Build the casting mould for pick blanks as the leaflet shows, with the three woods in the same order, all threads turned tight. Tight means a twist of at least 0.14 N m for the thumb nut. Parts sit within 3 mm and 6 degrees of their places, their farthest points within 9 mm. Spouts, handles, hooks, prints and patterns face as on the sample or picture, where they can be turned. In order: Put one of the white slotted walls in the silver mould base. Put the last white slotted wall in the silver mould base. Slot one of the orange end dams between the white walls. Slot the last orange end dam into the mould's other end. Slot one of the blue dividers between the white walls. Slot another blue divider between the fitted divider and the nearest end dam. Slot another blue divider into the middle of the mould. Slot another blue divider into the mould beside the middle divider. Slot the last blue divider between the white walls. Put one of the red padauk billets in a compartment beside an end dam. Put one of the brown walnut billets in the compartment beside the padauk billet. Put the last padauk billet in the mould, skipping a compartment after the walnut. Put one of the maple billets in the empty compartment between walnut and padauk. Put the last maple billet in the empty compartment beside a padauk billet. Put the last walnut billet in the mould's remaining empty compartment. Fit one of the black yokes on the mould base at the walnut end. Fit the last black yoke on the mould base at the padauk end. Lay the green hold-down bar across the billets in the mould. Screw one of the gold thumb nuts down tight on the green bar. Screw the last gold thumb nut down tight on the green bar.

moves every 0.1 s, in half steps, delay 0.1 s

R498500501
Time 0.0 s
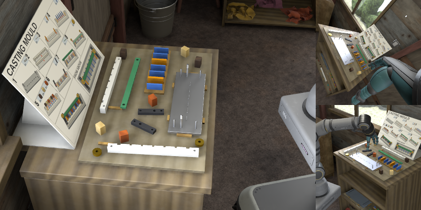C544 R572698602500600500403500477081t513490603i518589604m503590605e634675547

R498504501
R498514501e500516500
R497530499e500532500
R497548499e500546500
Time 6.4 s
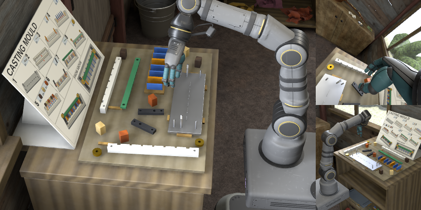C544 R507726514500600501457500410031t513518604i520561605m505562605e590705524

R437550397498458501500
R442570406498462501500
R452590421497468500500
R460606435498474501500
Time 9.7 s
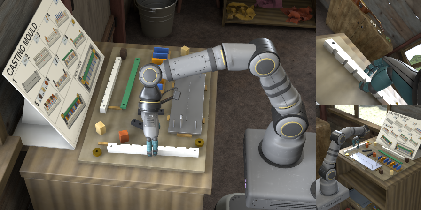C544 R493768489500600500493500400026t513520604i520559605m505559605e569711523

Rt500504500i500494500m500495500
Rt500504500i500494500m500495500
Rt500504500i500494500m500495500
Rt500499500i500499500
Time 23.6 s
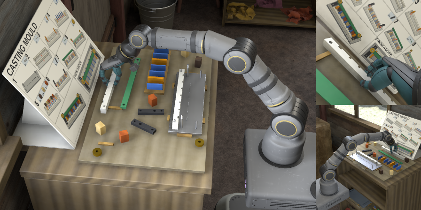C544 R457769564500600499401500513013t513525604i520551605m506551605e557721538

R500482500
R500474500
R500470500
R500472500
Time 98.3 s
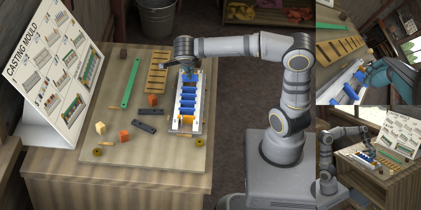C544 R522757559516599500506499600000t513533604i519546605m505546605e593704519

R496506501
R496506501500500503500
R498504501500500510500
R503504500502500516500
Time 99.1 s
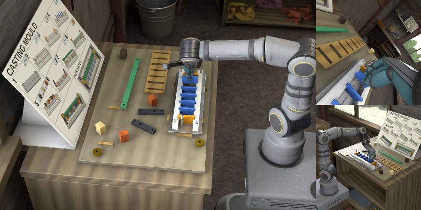C544 R522759559506600501506499600000t512533604i519546605m505546605e596705513

hold
hold
hold
hold
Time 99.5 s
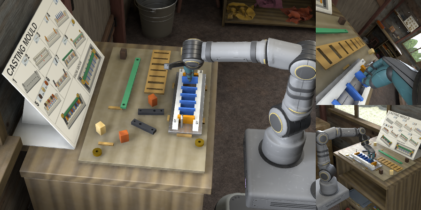C544 R522759559504600501506498600000t512533604i519546605m505546605e597705511

R498502501
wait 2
R500510500500500503500
R503516500500502507500
R503520500501502509500
R502518499
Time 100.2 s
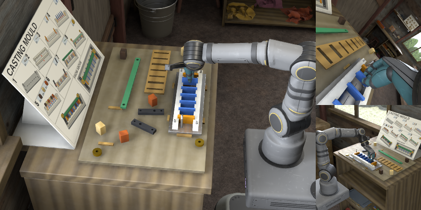C544 R523761559501600502507498600000t512533604i519546605m505546605e598705510

R500516500500500503500
R500516500
hold
hold
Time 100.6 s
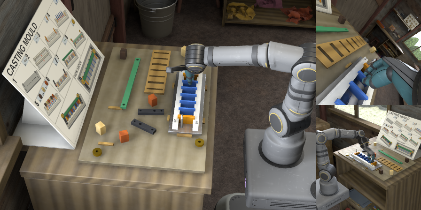C544 R523764559499600502507498600000t512533604i519546605m505546605e598705509

hold
Rt500507498i500496499m500496499
R498502501t500501500i500499500m500499500
Rt500499500i500501500m500501500
R497500500t500499500i499502500m500502500
R499482498t500498500i500502500m500502500
R494462495t500497500i500503500m500503500
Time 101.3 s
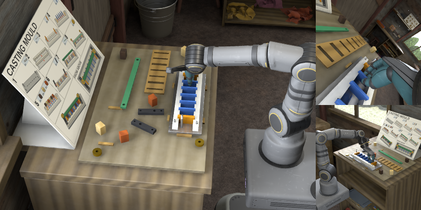C544 R523764558499600502507499600005t512531604i519549605m505548606e598705509

R473454473500494500500t500492500i500508500m500509500
R448462446500488500500t500487500i500513500m500513500
R430478425500484500500t501488500
R421490416499482498500
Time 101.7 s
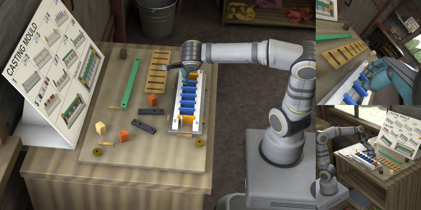C544 R517757552499600502503498600024t512522605i519559605m505559606e597705511

R419498413499482498500i501502500
R418500411497480500500
R417500410498480501500
R417500410498480501500
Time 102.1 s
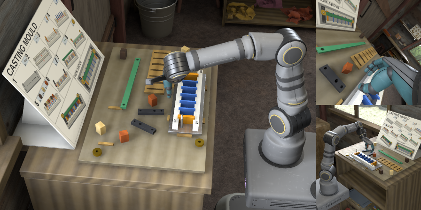C544 R503756536500600501491499600033t513517604i520562605m505562606e587705526

R417502410500482500500
R418502411499482498500
R418502411500482500500e397558478
R418502411498480501500
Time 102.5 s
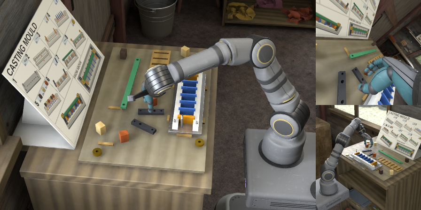C544 R488756520500600501480499598033t513516604i520562605m505562606e567713533

R418502411498480501500
R424504417498482501500
R444516437500486500500
R467526462
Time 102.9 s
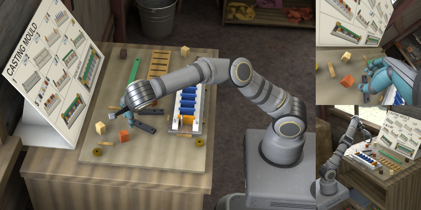C544 R474756505501600500469500595033t513516604i520562605m505562606e551724523

R485522486
R495512496498498501500
hold
hold
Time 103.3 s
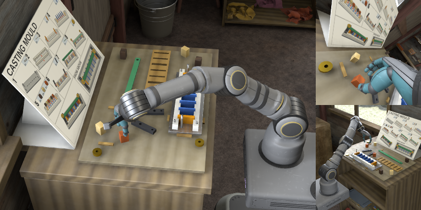C544 R471760501500600500466500594033t513516604i520562605m505562606e548729518

hold
hold
hold
R500496503
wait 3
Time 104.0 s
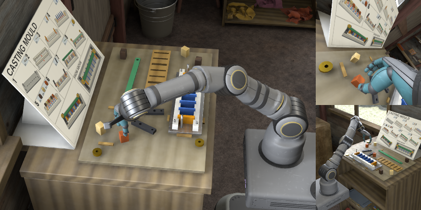C544 R471760501500600500466500594033t513516604i520562605m505562606e548729518

R501514502t500504500i500497500m500496499
R502528503t500506500i500495500m500494499
R502530503i500494500
R501522502t500505500i500494500m500495500
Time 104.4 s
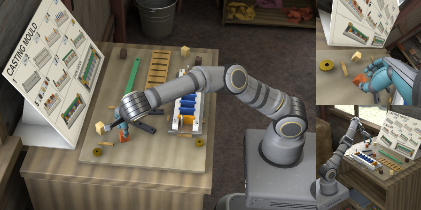C544 R471763502500600500466500594025t513520605i520559605m505558605e548728519

Rt500504500i500494500m500496500
R500504503t500504500i500494500m500496500
Rt500499500i500498500m500495500
Rt500505498i499497499m500498499
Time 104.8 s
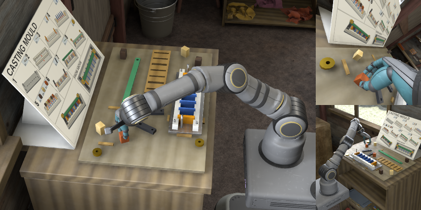C544 R471765502500600500466500594018t513523605i521553606m505554605e548728520

Rt501512496i499495498m500497498
Rt502518494i499493497m500495497
R500498500
R501490502t501515496i498492498m500493498
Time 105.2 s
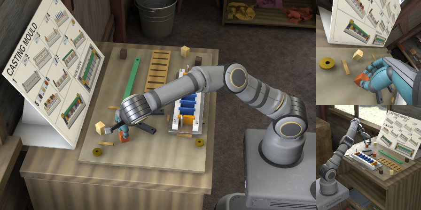C544 R471765502500600500466500594015t513525604i520553605m505553605e548728520

R502472503
R506452508501498502500
R519432526501488502500e527470523
R536426546500476500500
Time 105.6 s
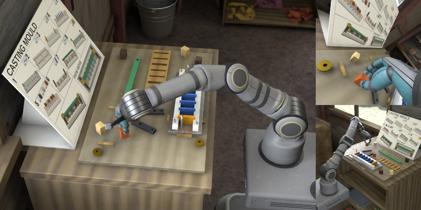C544 R472759502500600500465500594015t513525604i520553606m506553605e549727520

R552440568500466500500
R563466580500460500500
R570486585500456500500e634426565
R570496585499456498500e647434529
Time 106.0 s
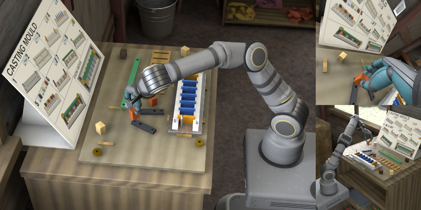C544 R481750514499600500446499584015t513525604i520553606m506553605e562716531

R559500574499464498500
R546504560500472497500e601468486
R536506553500476497500e567488518
R539504556500476497500e553506563
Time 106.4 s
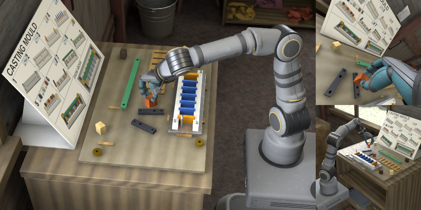C544 R491750526500600500429500570015t513525604i520553606m506553605e585706533

R550500568500470500500
R561494577498462501500
R567494585498458501500
R568494586500456500500
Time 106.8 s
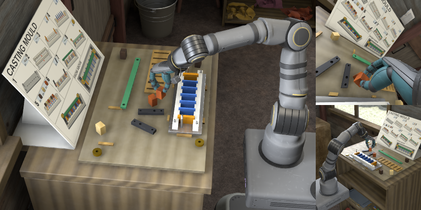C544 R500751537500600500416500554015t513525604i520553606m506553605e596709549

R568498586500456500500
R568500586500456500500
R567500585500456500500
R561504580500460497500
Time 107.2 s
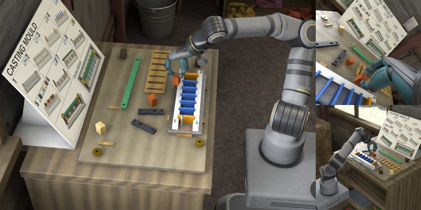C544 R513750553499600500404499529015t513525604i520553606m506553605e610723567

R545514559500470497500
R528522539500480497500
R512518516
hold
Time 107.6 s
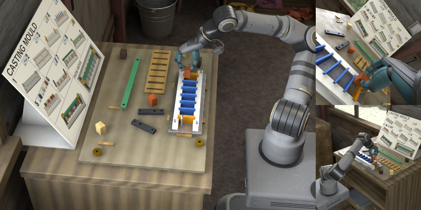C544 R521752563500600500401500512015t513525604i520553606m506553605e618735574

R500502500t502515495m499493496
hold
hold
hold
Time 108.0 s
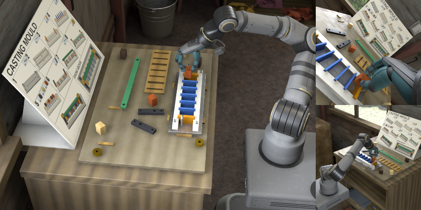C544 R521753563500600500401500511015t513525604i519553606m505553604e619736575

hold
R497500500
hold
hold
R497500500
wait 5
R498504501498498504500
R498510501495498506500
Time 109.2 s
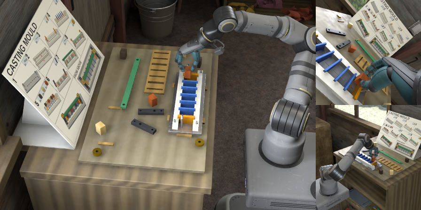C544 R521753563500600500401500511015t513525604i519553606m505553604e619736575

R498516501495498506500
R498522501t501514496i500491497m500494498
R496530501
R496536501
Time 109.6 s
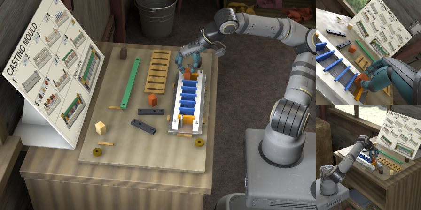C544 R521756563497600498401497510015t513525604i520553606m505553604e620738576

R496532501
R497526500
hold
R499508498
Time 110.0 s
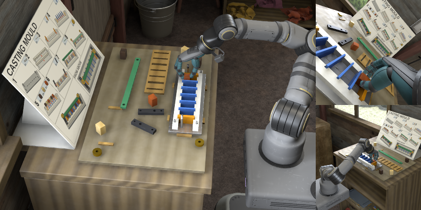C544 R520761563497600498401497510015t513524604i521552605m505553605e621740576

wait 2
R498502501t501512497i499495498m500495498
R498500501t500504499i499498499m500498499
Rt500499500i500501500m500501500
R498496501t500499500i500501500m500501500
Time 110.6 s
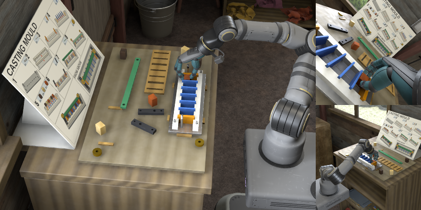C544 R520762563497600498401497510017t512524604i521553605m505554605e622740576

R498480501t500498500i500502500m500502500
R502460506500502500500t500498500i500502500m500502500
R512448531502506499500t500494500i500507500m500506500
R525448561500512497500i500508500m500507500
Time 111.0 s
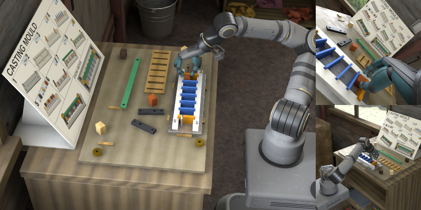C544 R521758564497600498401497511022t512521604i521555605m505556605e621739576

R535464588502516496500i499506500
R541486604502518496500e522514499
R541510607502518496500e526522501
R538526596503518498500e526524501
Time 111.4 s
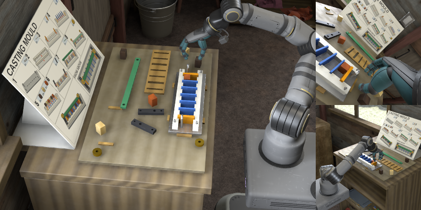C544 R527752580498600499402499520033t512517604i520562605m505562605e624739575

R527538567503512498500
R514542537
R505532514502502499500
R500516503
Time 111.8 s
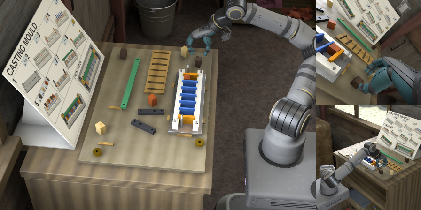C544 R532759591500600500404500526033t512517604i520562605m505562605e628743575

hold
hold
hold
R497514500499502498500t501506500i500495500m500496500
R497526500
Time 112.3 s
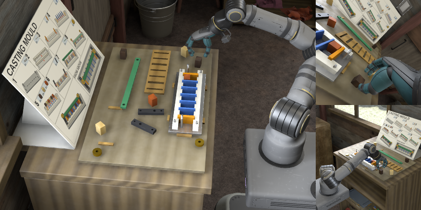C544 R532760591500600500404500527033t512517604i520562605m505562605e629744575

R497530500i500495500m500496500
R500524500t500504500i500495500m500496500
Rt500504500i500495500m500496500
Ri500494500m500496500
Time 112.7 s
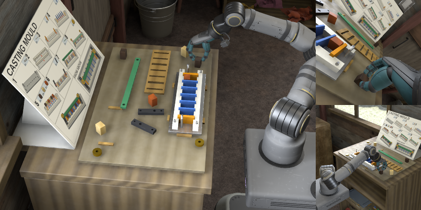C544 R532765591500600500404500528020t513523604i520555606m505557605e630745575

R497500500t500499500i500498500m500496500
Rt500501499m500501500
Rt501508498i499496499m500499499
Rt501515496i499494498m500496498
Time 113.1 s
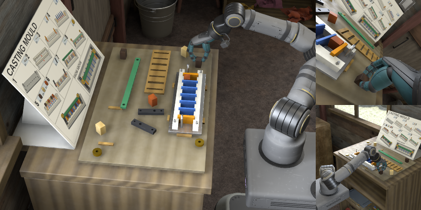C544 R532765591500600500404500528018t513523604i520553606m506555605e630745575

R499498498t502517495i499491497m499493497
R499492498
R499472498
R496450495
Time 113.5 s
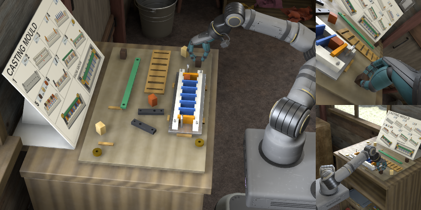C544 R532764591500600500404500528015t513525604i521553606m505554604e630745575

R491422481500498500500
R486408461500494500500e468462496
R475414432500490500500e462460496
R466436406500488500500e464464494
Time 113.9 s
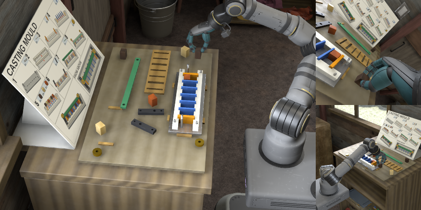C544 R530750587500600500403500526015t513525604i521553605m505554604e626740574

R460464388500486500500
R460488381500484500500
R462512384500484500500
R466532396500486500500
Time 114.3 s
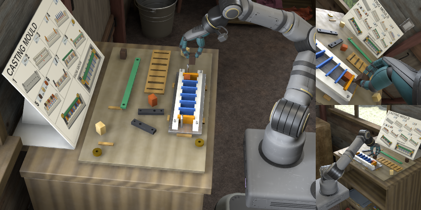C544 R524744567500600500401500517015t513525604i521553605m505554604e620733573

R474546427500490500500
R486548461498494501500
R495534486
hold
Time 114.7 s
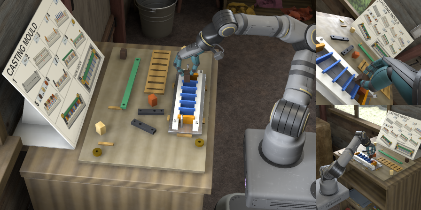C544 R520752555500600500401500511015t513526604i521553605m505554604e617732573

hold
R498500501
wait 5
R498502501500506500500
R498506501500512503500
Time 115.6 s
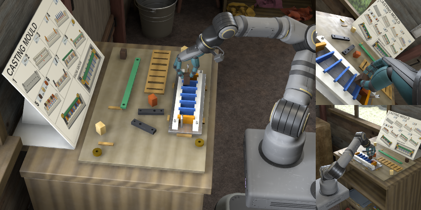C544 R520753555500600500401500511015t513526604i521553605m505554604e618732573

R500514500
R499522498500506503500i498490497m500494498
R497532500
R496536501
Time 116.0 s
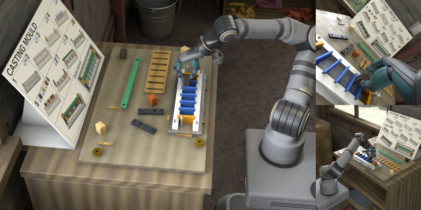C544 R520755555498600500401498517015t513525604i520553606m505554604e619732572

R497534502
R498528501
R500518500
hold
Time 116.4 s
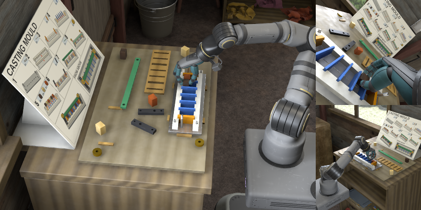C544 R519761555498600500401498517015t513525604i520553606m505554604e620733572

R497502500
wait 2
Rt501512497i499493498m500496499
Rt500504499i500498499m500499499
R498500501t500499500i500501500m500501500
Rt500499500i500501500m500501500
Rt500498500i500502500m500502500
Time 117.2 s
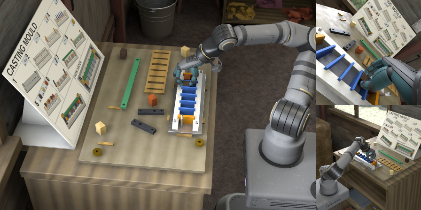C544 R519762555498600500401498517018t512524604i520554606m505555604e621733572

Rt500498500i500503500m500503500
Rt500495500i500508500m500506500
Rt500494500i500509500m500506501
Ri499509500
hold
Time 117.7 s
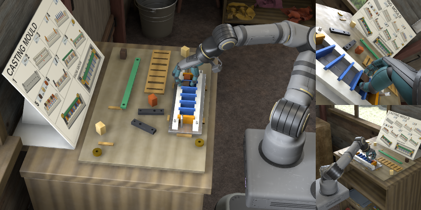C544 R519762555498600500401498517029t512519604i520560606m505561605e621733572

Ri500501500
Ri500499500
Ri500498500
Ri500498500
R497496500
R496478498
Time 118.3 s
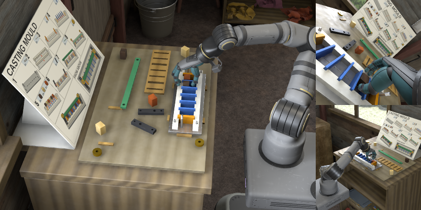C544 R519762555498600500401498517034t512516604i520563606m505562605e621733572

R492460496500496500500
R477456489500482500500
R460464482502468499500
R445480476500460497500
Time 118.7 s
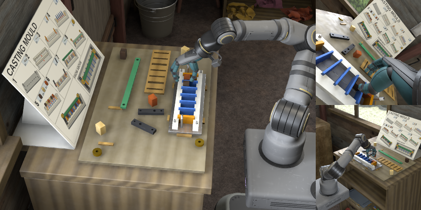C544 R517756554498600500401498511033t512516604i520563606m505563605e618732573

R441492474500456497500
R440498472500456500500
R442500471500456500500e423520519
R442500471500456500500
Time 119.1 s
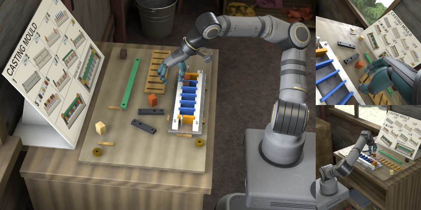C544 R507754549499600500401499484033t512516604i520563606m505563605e605733576

R443502472500456500500
R441506474500456500500
R445512476500458500500
R457526479500468500500
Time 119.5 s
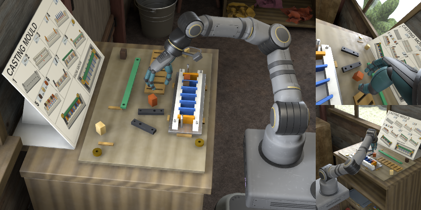C544 R497755544500600500409500458033t512516604i520563606m505563605e591736578

R473534487500478500500
R488528494
hold
R499504498
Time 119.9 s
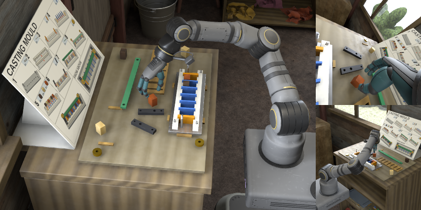C544 R492760542500600500416500446033t512516604i520563606m505563605e583740578

hold
hold
R500514500t501505500i500494500m500495500
R500526500500502500500
R498530501i500494500m500495500
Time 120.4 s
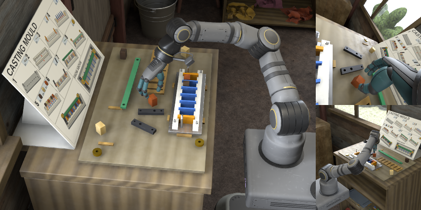C544 R492760541500600500416500446032t512517604i520561606m505562605e583740579

R500522500t500504500i500494500m500495500
R500512500t500504500i500494500m500495500
Rt500504500i500494500m500495500
Rt500499500i500499500m500495500
